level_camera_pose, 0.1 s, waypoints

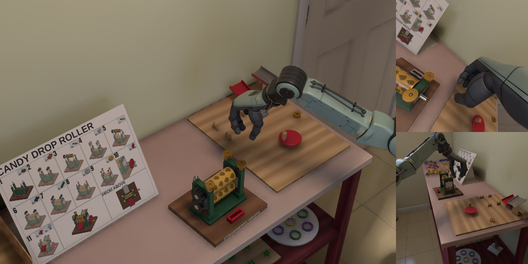R 142 1173 1353, 0 100 0, -72 0 70, 28, tips 19 33 149, 31 79 150, 8 80 150, -13 49 79. Base. Camera 1358, 0 66 75, 100 0 0
R536793588500600500428500570028t500500500i500500500m500500500r500500500 B500500500

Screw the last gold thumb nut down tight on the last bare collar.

R542798598500600500429500570028 B500500501
